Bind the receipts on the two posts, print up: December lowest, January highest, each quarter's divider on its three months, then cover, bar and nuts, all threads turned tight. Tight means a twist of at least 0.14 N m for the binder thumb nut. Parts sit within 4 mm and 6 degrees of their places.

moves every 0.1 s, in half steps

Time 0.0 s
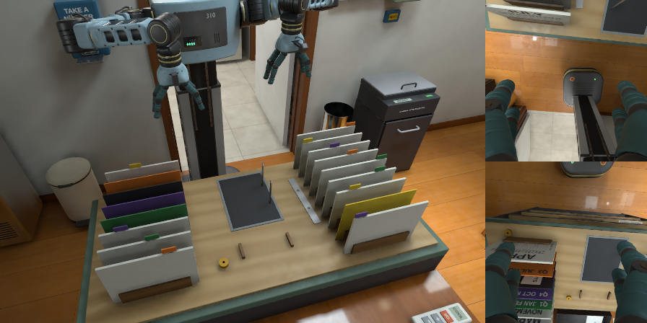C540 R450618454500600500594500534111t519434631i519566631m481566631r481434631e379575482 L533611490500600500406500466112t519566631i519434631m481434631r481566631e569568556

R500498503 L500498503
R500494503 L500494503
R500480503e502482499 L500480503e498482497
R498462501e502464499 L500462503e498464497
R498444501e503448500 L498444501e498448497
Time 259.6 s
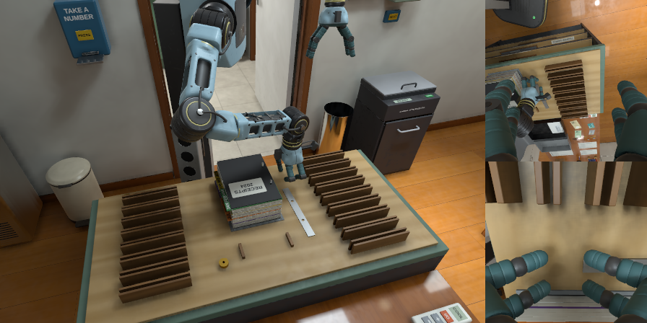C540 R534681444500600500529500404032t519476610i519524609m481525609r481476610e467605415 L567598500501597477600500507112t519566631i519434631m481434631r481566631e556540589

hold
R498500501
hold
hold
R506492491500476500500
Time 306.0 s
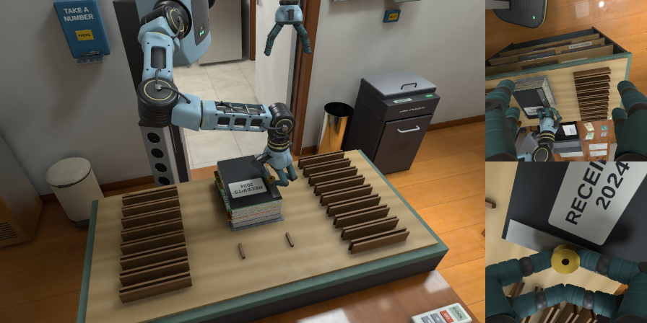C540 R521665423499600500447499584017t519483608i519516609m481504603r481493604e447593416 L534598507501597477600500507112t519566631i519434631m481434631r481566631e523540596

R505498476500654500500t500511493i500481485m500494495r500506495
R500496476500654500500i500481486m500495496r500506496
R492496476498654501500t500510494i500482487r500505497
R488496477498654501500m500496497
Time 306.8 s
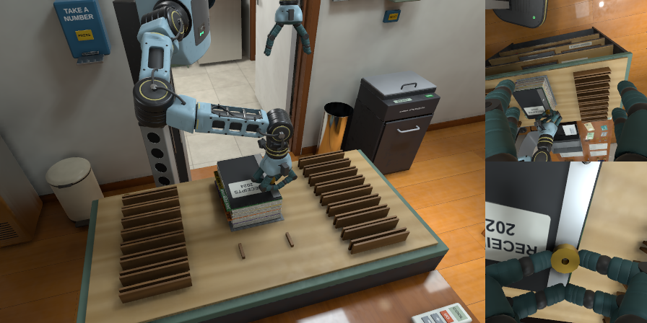C540 R519665416500600501593499536017t519483608i519516610m481504604r481493604e444592415 L534598507501597477600500507112t519566631i519434631m481434631r481566631e522540596

R472496498500654500500
R472498505500654500500m500497497
R473498510500654500500
R476498515500654500500
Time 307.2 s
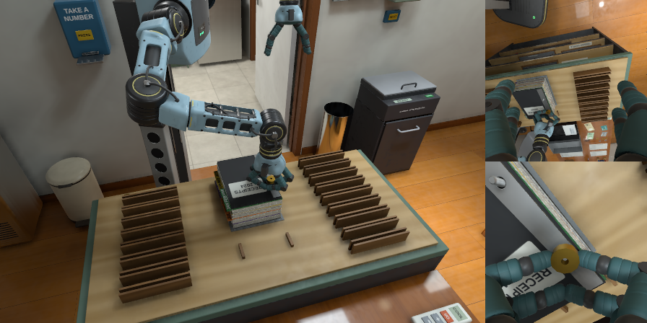C540 R515665416501600500587499451017t519482609i519516610m481504604r481493604e441589414 L534598507501597477600500507112t519566631i519434631m481434631r481566631e522540596

R480496520500654500500
R485498523500654500500
R489498525502654499500
R494498526502654499500
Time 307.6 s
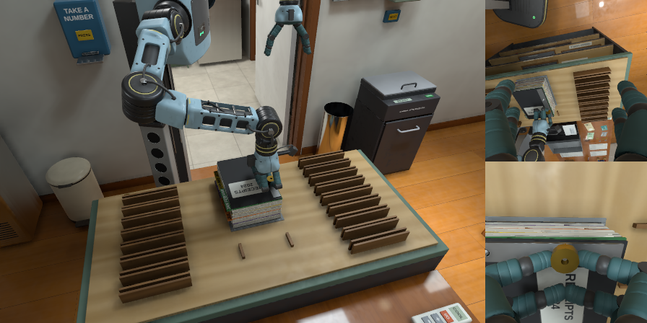C540 R513665419500600499517499402017t519482609i519516610m481505604r481493604e439588414 L534598507501597477600500507112t519566631i519434631m481434631r481566631e522540596

R500496527502654499500e504514505
R506496525500654500500t500505497i500491495m500498499r500502499e507522507
R512496523500654500500t500500499i500501500m500500501r500499500
R511498519502628499500t500498500i500502500m500502500r500498500
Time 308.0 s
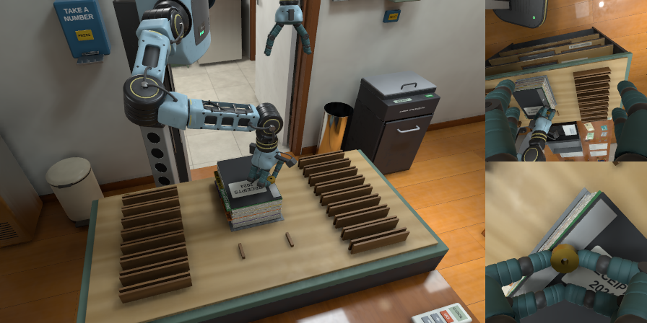C540 R513665423500600499444499417018t519482609i519516610m481505604r481493604e440591415 L534598507501597477600500507112t519566631i519434631m481434631r481566631e523540596

Rt500496500i500504500m500504500r500496500
R498498504500506500500t500493501i500507499m500514501r500489501
R489498495500434500500t500493501i500507499m500515503r500488503
R485498489500384500500t500497500i500504499m500513504r500489504
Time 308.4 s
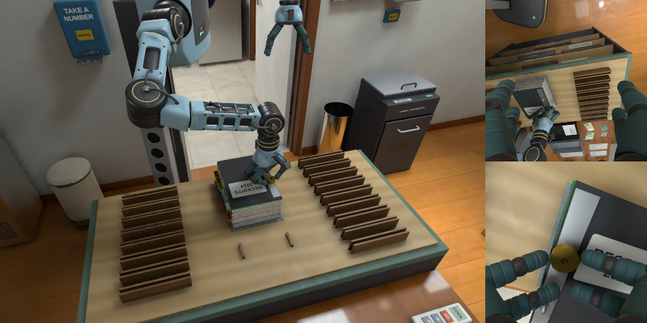C540 R514665424500600500421500439031t519475610i519523610m481515606r481484606e440592416 L534598507501597477600500507112t519566631i519434631m481434631r481566631e523540596

R484498482500358500500t500501499m500508503r500493503
R488498479500350500500t500502499i500499500
R494498477500348500500m500503501
R499498478500346500500
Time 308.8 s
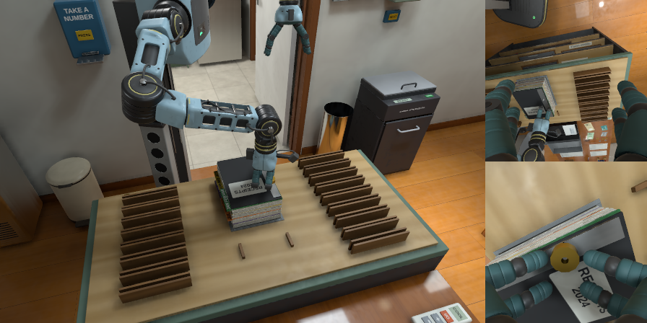C540 R512665420500600500492500400031t519476609i519524609m481522609r481477609e439588414 L534598507501597477600500507112t519566631i519434631m481434631r481566631e523540596

R504496478500346500500
R509496479500346500500
R514496482499346498500
R518498487499346498500
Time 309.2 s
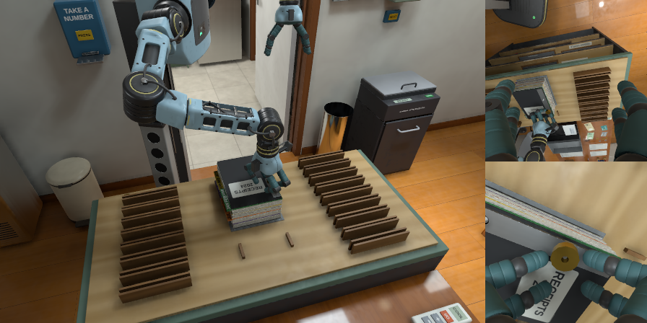C540 R514665417500600500563500423030t519476609i519523609m481523609r481477609e440588414 L534598507501597477600500507112t519566631i519434631m481434631r481566631e523540596

R521498492499346498500
R523498498500346500500
R524498502500346500500
R521498509498346501500
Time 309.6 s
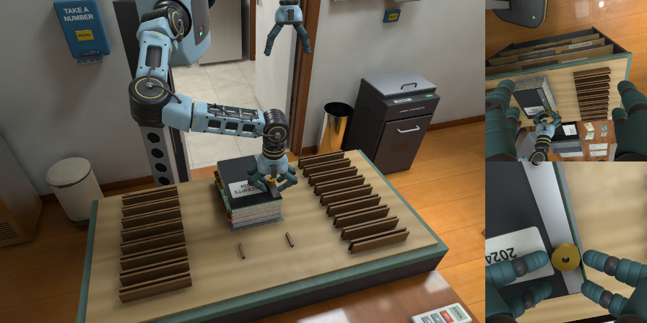C540 R518665415500600501599500511030t519476609i519523609m481523609r481477609e443591415 L534598507501597477600500507112t519566631i519434631m481434631r481566631e523540596

R521498512499346498500
R517498517499346498500
R514498522500346500500
R509498526498346501500
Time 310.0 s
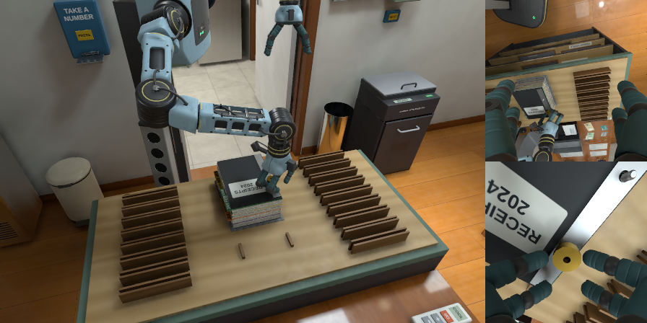C540 R521665417500600501555499584030t519476609i519523609m481523609r481477609e446593416 L534598507501597477600500507112t519566631i519434631m481434631r481566631e523540596

R504498526500348500500
R500496527499348498500
R493498527500348500500
R487498527500346500500
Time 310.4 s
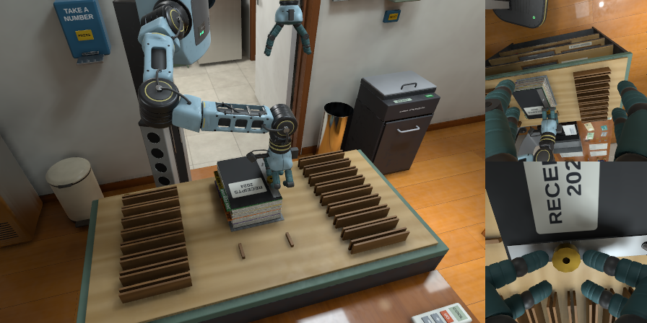C540 R522665422500600500471500596030t519476609i519523609m481523609r481477609e447593416 L534598507501597477600500507112t519566631i519434631m481434631r481566631e523540596

R484498522500346500500
R478498518500346500500
R475496513500346500500
R478498511500372500500t500511500i500495499m500490500r500510500
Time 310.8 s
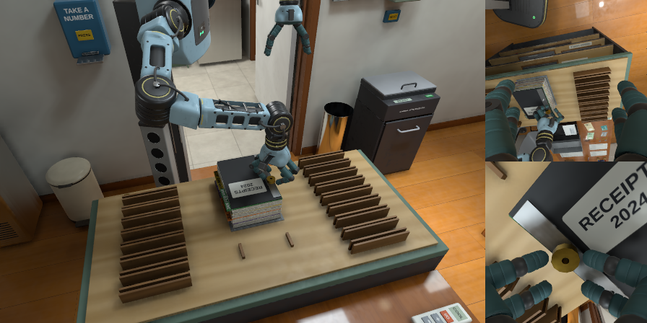C540 R519665425499600500408500538030t519476609i519523609m481523609r481477609e446590415 L534598507501597477600500507112t519566631i519434631m481434631r481566631e523540596

R485498506500416500500
R492498503500460500500t500505500i500495500m500495500r500505500
Rt500498499i500495500m500495500r500504500
Rt500504497i500495498m500496498r500504498
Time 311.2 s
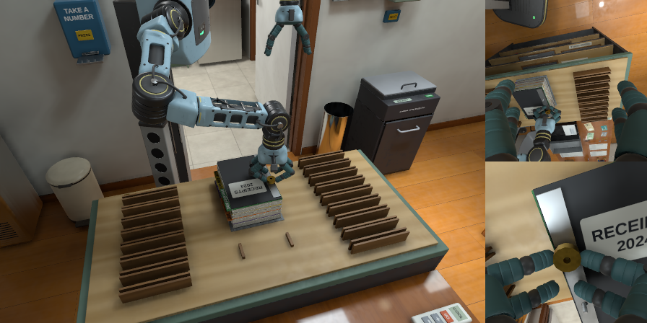C540 R517665425499600500400499502021t519482610i519519609m481516609r481485609e445588414 L534598507501597477600500507112t519566631i519434631m481434631r481566631e523540596

Rt500512492i500486490m500487490r500513490
Rt500518487i500480482m500481483r500519483
Rt500518485i500479480m500483483r500517483
R497498502500508500500t500515489i500481484m500491494r500509494
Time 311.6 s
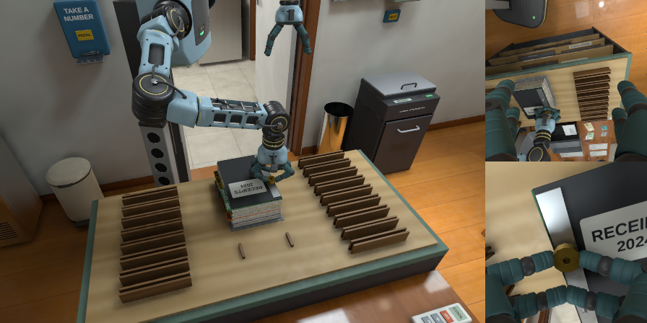C540 R517665425499600500400499502016t519484608i519517608m481505601r481495601e445588414 L534598507501597477600500507112t519566631i519434631m481434631r481566631e523540596

R504498502499550498500t500513491i500483486m500494497r500506497
R512496499499598498500t500512492i500484487m500495498r500505498
R518496494500636500500i500485488m500495497r500505497
R517498490500650500500t500511493i500486489m500496497r500504497
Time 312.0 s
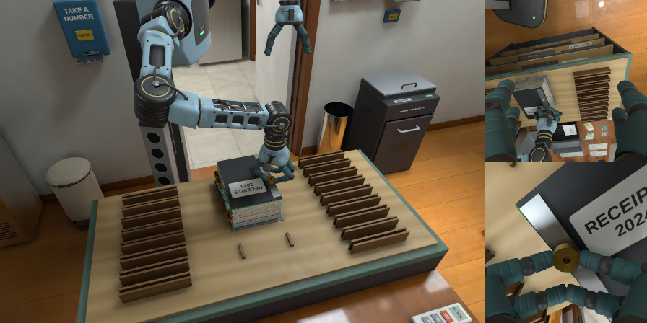C540 R519665424499600500409499542017t519484608i519517608m481506603r481495603e446590415 L534598507501597477600500507112t519566631i519434631m481434631r481566631e522540596

R516498484500656500500r500504497
R512496482499656498500t500510494i500487490m500497498r500503498
R506496478499656498500e507506503
R502498479500654500500
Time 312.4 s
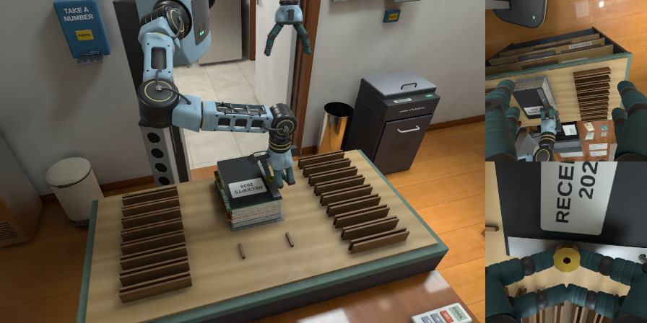C540 R522665421500600500475499597017t519484609i519518608m481506603r481494603e447593416 L534598507501597477600500507112t519566631i519434631m481434631r481566631e523540596

R496498478500656500500t500509494m500498498r500502498
R490496480500656500500t500509495i500487491
R486496481500656500500
R481496484500654500500
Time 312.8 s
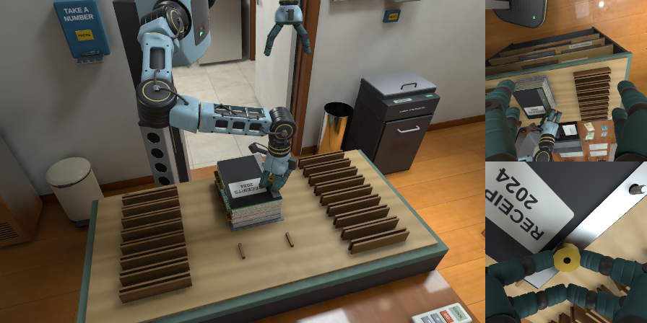C540 R521665417500600501560499580017t519484609i519518608m481506603r481494603e446592416 L534598507501597477600500507112t519566631i519434631m481434631r481566631e523540596

R479498488500654500500
R475496493498654501500
R474498499500654500500
R475498503500654500500
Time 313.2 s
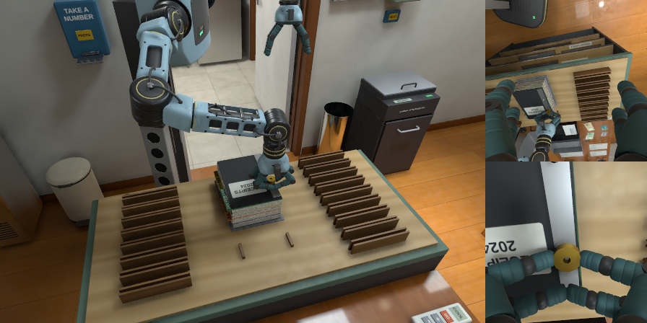C540 R517665415500600500600500505017t519484609i519518608m481506603r481494603e443591415 L534598507501597477600500507112t519566631i519434631m481434631r481566631e523540596

R476498508500656500500
R477496512500656500500
R480496517500656500500
R484498522500656500500
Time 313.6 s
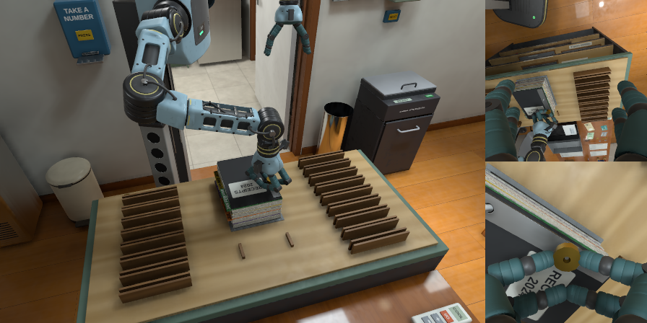C540 R514665417500600500567499426017t519484609i519518608m481506603r481494603e440588414 L534598507501597477600500507112t519566631i519434631m481434631r481566631e523540596

R489498523502656499500e496494498
R493498525502656499500
R499496526502654499500
R503496525500654500500t500507496i500491494m500499499r500501499
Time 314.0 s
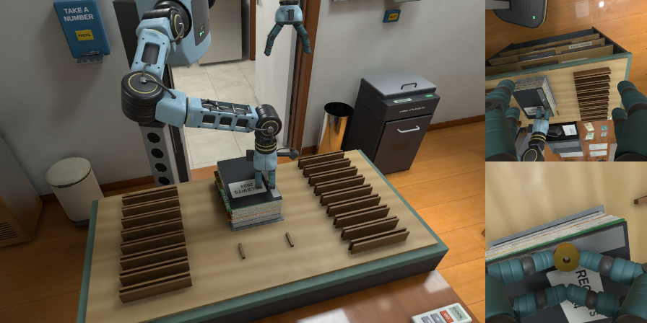C540 R513665421500600500485500401017t519484609i519518608m481506603r481494603e439588414 L534598507501597477600500507112t519566631i519434631m481434631r481566631e522540596

R508498521500656500500t500502499i500497498
R511496519500648500500t500499500i500501500m500501500r500499500
R509498513500604500500t500497500i500503500m500503500r500497500
R502498506500546500500t500495499i500505500m500505500r500495500
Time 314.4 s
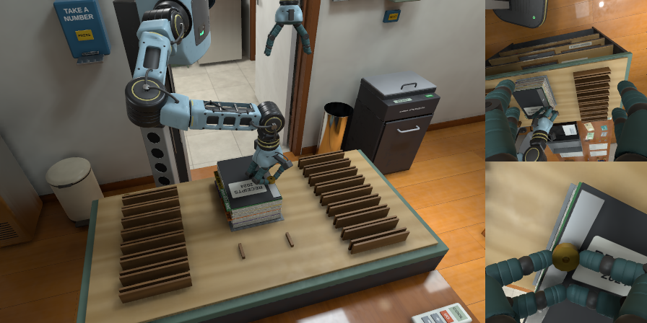C540 R515665424500600500417500444021t519481610i519519609m481508604r481493604e440592416 L534598507501597477600500507112t519566631i519434631m481434631r481566631e522540596

R493498497500468500500t500493499i500507501m500513503r500487503
R487498492500408500500t500493499i500505500m500513504r500487504
R485498486500368500500t500498500i500501500m500511504r500489504
R486498483500352500500t500501500r500493503
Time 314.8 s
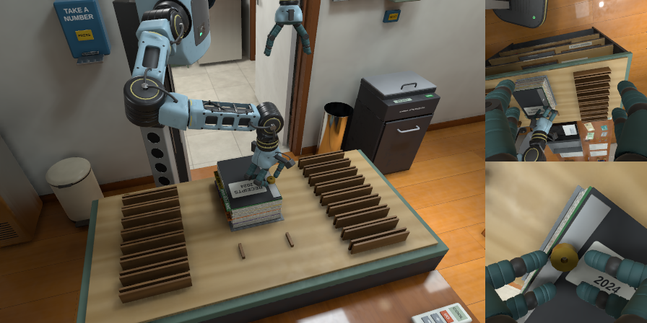C540 R513665423500600500441500419033t519475609i519525609m481520607r481481607e440590415 L534598507501597477600500507112t519566631i519434631m481434631r481566631e522540596

R489498478500346500500m500503502
R495498476500346500500m500502501
R502498476500346500500
R508498480500346500500
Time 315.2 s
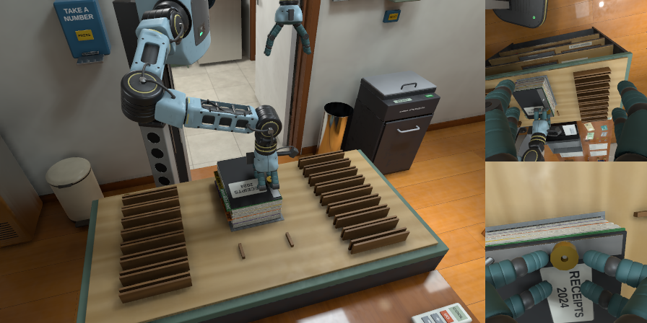C540 R512665419500600500514500401031t519476609i519524609m481523608r481477608e439587414 L534598507501597477600500507112t519566631i519434631m481434631r481566631e522540596

R513498483500346500500
R517498486500346500500
R519498489500346500500
R521498495500346500500
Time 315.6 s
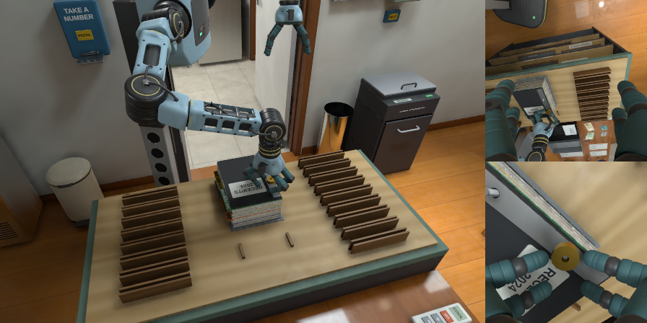C540 R515665416500600501590500457031t519476609i519524609m481523609r481477609e441589415 L534598507501597477600500507112t519566631i519434631m481434631r481566631e522540596

R522498499499346498500
R524498505499346498500
R521498509499348498500
R519498516500348500500
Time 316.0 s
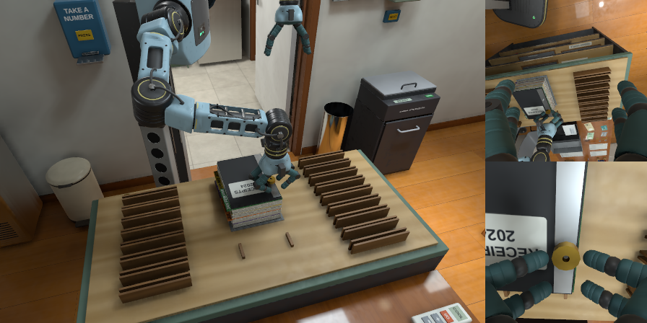C540 R519665416500600501590499543031t519476609i519524609m481523609r481477609e444592415 L534598507501597477600500507112t519566631i519434631m481434631r481566631e522540596

R515498521500346500500
R512498523498346501500
R509498526499346498500
R503498528499346498500
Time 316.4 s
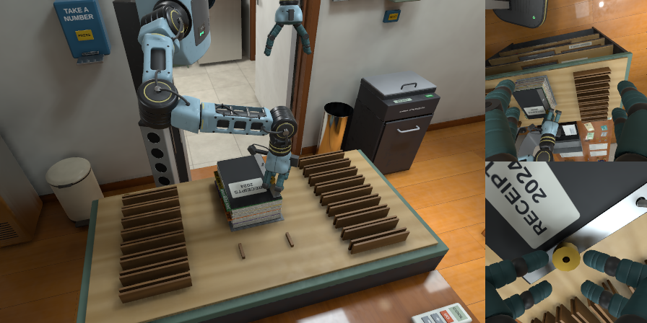C540 R522665419499600500525500597031t519476609i519524609m481523609r481477609e447593416 L534598507501597477600500507112t519566631i519434631m481434631r481566631e522540596

R495498528500346500500
R489498525500346500500
R485498523500348500500
R481498521500348500500
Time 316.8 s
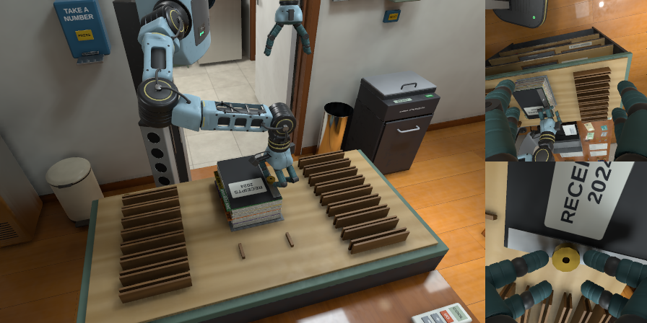C540 R521665423499600500441500581031t519476609i519524609m481523609r481477609e447592416 L534598507501597477600500507112t519566631i519434631m481434631r481566631e522540596

R477498516500348500500
R477498512500354500500t500506500i500494500m500495500r500505500
R482498506500392500500t500503499i500497499m500498499r500502499
R488498504500438500500t500507496i500489494m500489494r500511494
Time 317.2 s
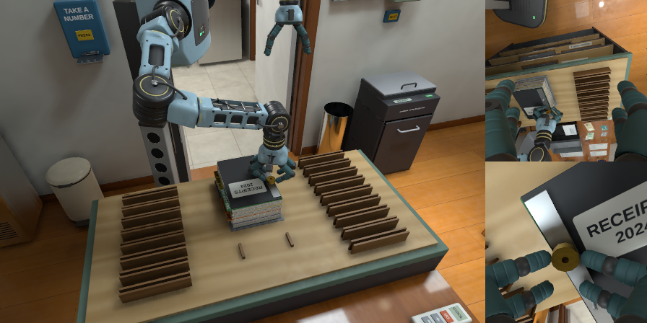C540 R518665425500600500401500512024t519480609i519521609m481521608r481480608e445589415 L534598507501597477600500507112t519566631i519434631m481434631r481566631e522540596

Rt500505500i500495500m500496500r500504500
R497498502t500499501m500497502r500503502
Ri500503502m500498503r500502503
Rt500501500i500499500r500501501
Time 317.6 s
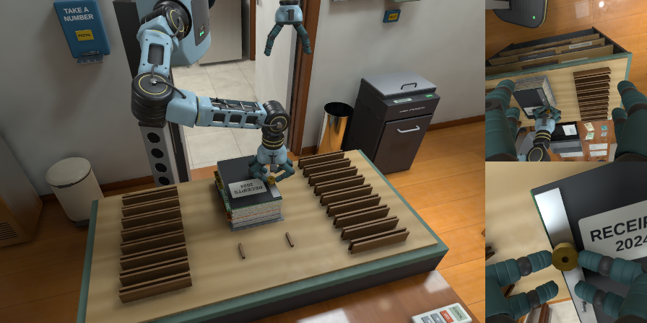C540 R517665425499600500400499502021t519480609i519518609m481516608r481484608e444588414 L534598507501597477600500507112t519566631i519434631m481434631r481566631e522540596

Rt500509495i500489493m500491494r500509494
Rt500515490i500480485m500484486r500516486
Rt500516486i500477479m500481481r500519481
R500498503499508498500t500515488i500478480m500487488r500513488
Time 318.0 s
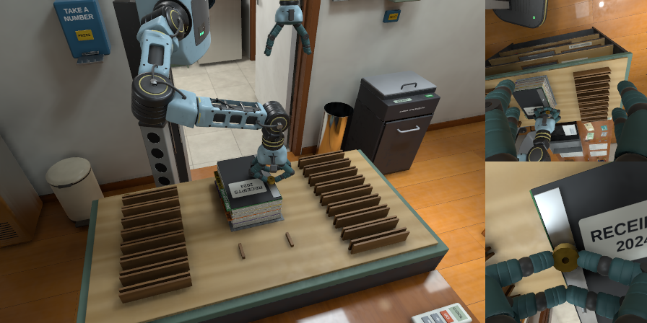C540 R517665425499600500400499502017t519483608i519517608m481506602r481494602e444589414 L534598507501597477600500507112t519566631i519434631m481434631r481566631e522540596

R506496501499548498500t500516489i500478481m500490495r500510495
R513496498500596500500t500515490i500478482m500491496r500509496
R518496494500634500500
R519496489500650500500t500515490i500479483m500492493e517516507
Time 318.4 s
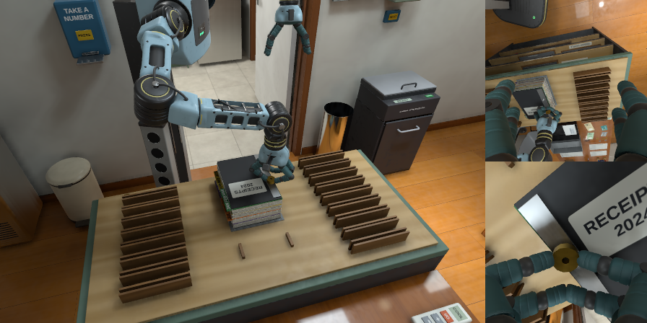C540 R519665424499600500410499543016t519483608i519516608m481505603r481495603e446591415 L534598507501597477600500507112t519566631i519434631m481434631r481566631e522540596

R517496486499654498500t500514491i500480484m500492493r500508493
R513496481499654498500t500513492i500481485m500493494r500507494
R506498478500654500500t500512492i500482486m500494495r500506495
R501498477500654500500t500511493i500483487m500495496r500505496
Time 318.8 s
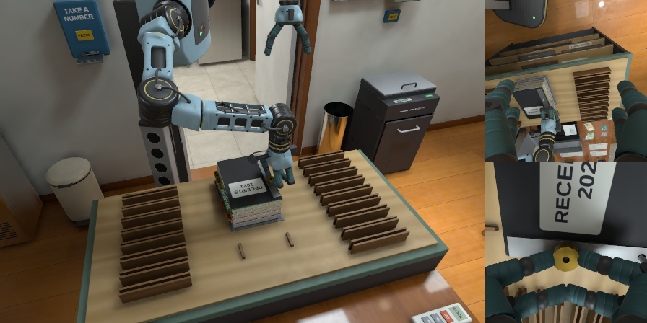C540 R522665421500600501475499597017t519483608i519517609m481505603r481495603e447592416 L534598507501597477600500507112t519566631i519434631m481434631r481566631e523540596

R495498476500654500500i500483488m500496497r500504497
R491498477500654500500t500510494i500484489
R485498479500654500500m500496497r500504497
R480498482500656500500m500497497
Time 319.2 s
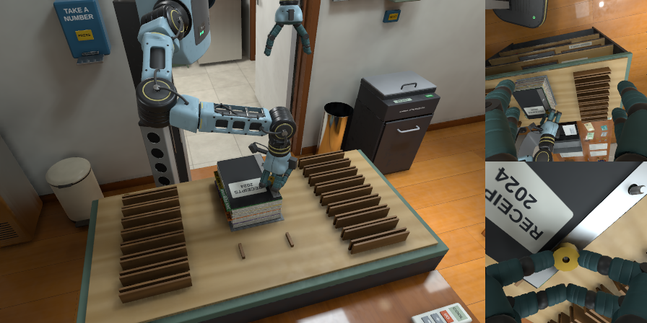C540 R521665417500600501559499580017t519483608i519517609m481506604r481495604e446592416 L534598507501597477600500507112t519566631i519434631m481434631r481566631e523540596

R478498486500654500500r500503497
R474498492500654500500
R473498497500654500500
R472498503500654500500
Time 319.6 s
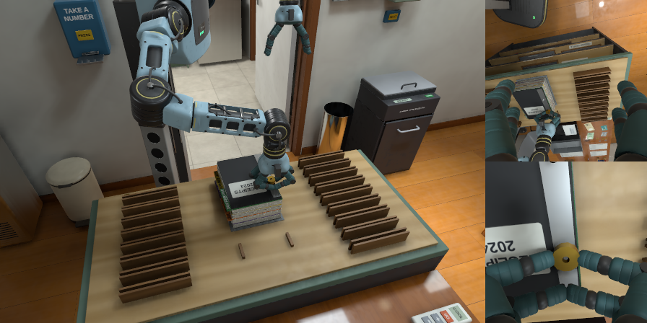C540 R518665415501600500600499505017t519483608i519517609m481506603r481494603e443591415 L534598507501597477600500507112t519566631i519434631m481434631r481566631e523540596

R473498507501654502500
R475498513501654502500
R478498518500656500500e489484495
R482498523500656500500
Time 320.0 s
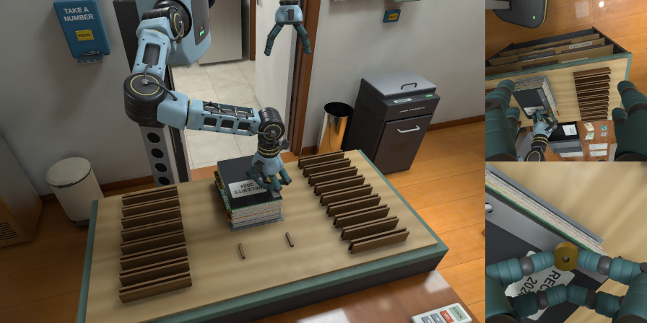C540 R514665417500600500567500426017t519483609i519517609m481506603r481494603e440588414 L534598507501597477600500507112t519566631i519434631m481434631r481566631e523540596

R488498524502656499500
R492498526502654499500
R497498527502654499500
R503498525500654500500t500508495i500488491m500497498r500503498
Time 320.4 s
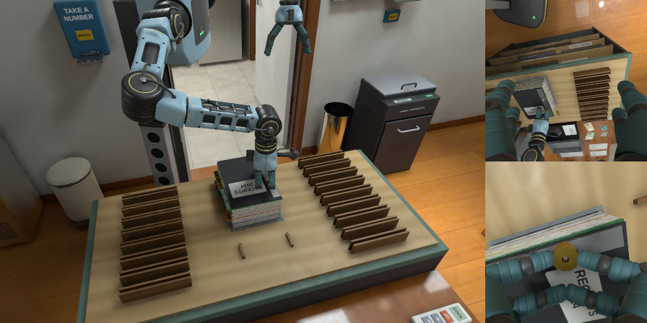C540 R513665420500600500496500400017t519483609i519517609m481506603r481494603e439588414 L534598507501597477600500507112t519566631i519434631m481434631r481566631e523540596

R508498524500656500500t500503498i500496497m500499499r500501499
R512496521500648500500t500499500i500501500m500501500r500499500
R509498516500604500500t500497500i500503500m500503500r500497500
R503498508500546500500t500495500i500505500m500505500r500495500
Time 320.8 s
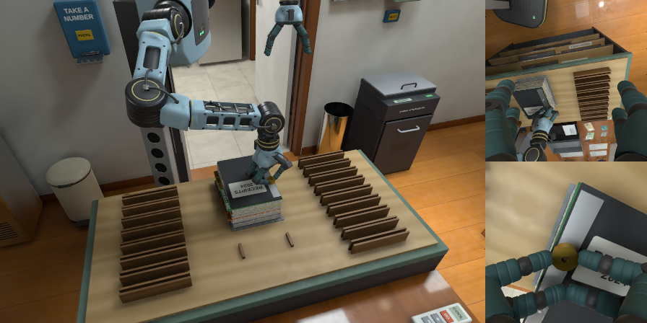C540 R514665424500600500417499444021t519481609i519518609m481507604r481493604e440592416 L534598507501597477600500507112t519566631i519434631m481434631r481566631e523540596

R494498499500472500500t500493500i500508500m500513503r500487503
R487498492500414500500i500505500m500513504r500487504
R485498489500378500500t500499500i500502500m500511504r500489504
R486498483500362500500m500507503r500493503
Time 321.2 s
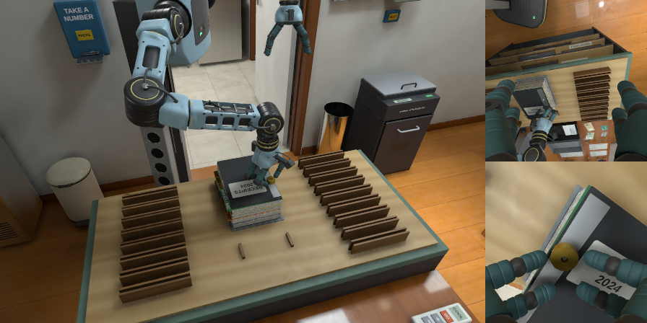C540 R514665423500600500431499427033t519475609i519524609m481518606r481482606e440590415 L534598507501597477600500507112t519566631i519434631m481434631r481566631e523540596

R490498480500358500500
R495498479500358500500t500501500
R499498478500358500500
R503498480500358500500
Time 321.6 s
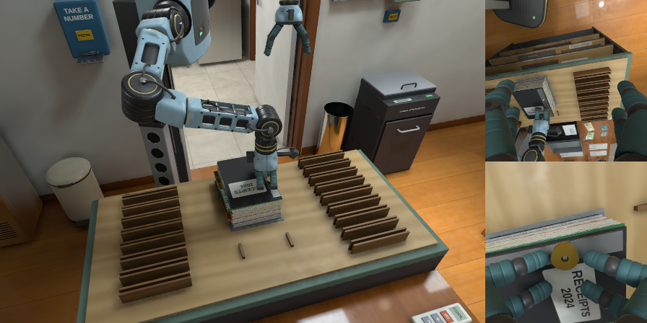C540 R512665420500600500505500400031t519476609i519524609m481523609r481477609e439587414 L534598507501597477600500507112t519566631i519434631m481434631r481566631e523540596

R509498481500358500500
R513498483500358500500
R515498487500358500500
R519498492500358500500
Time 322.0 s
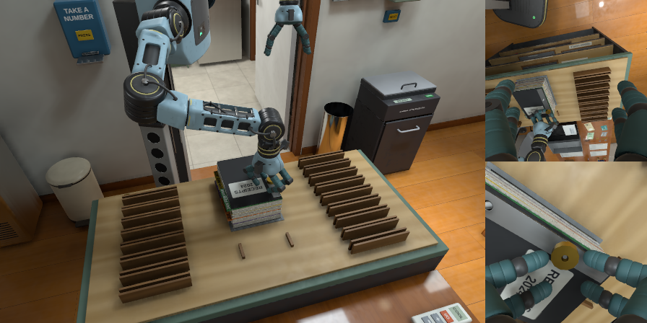C540 R514665416500600500582500443031t519476609i519524609m481523609r481477609e441588414 L534598507501597477600500507112t519566631i519434631m481434631r481566631e523540596

R520498498500358500500
R521500502500358500500
R521500505500358500500
R521498509499358498500
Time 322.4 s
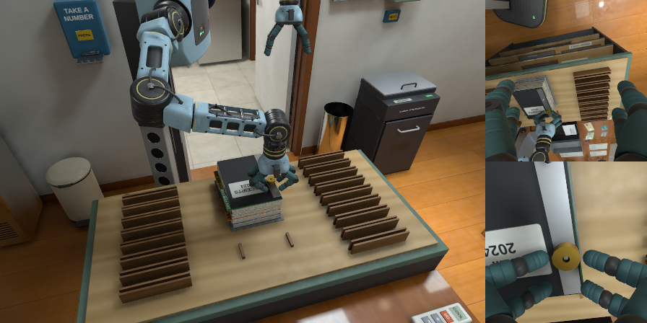C540 R518665415500600501598500521031t519476609i519524609m481523609r481477609e444591415 L534598507501597477600500507112t519566631i519434631m481434631r481566631e523540596

R519498513499358498500
R514498517499358498500
R510498520500358500500
R508498524500360500500
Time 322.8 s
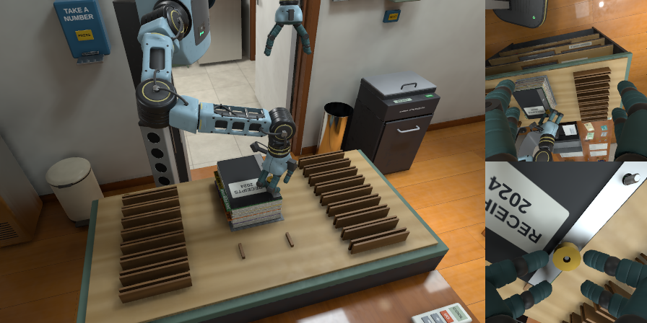C540 R521665417500600501552500585031t519476609i519524609m481523609r481477609e446593416 L534598507501597477600500507112t519566631i519434631m481434631r481566631e523540596

R504498526500360500500
R500498524500366500500t500505500i500495500m500495501r500505501
R497498520500400500500
R495498511500442500500t500505500i500495500m500495500r500505500
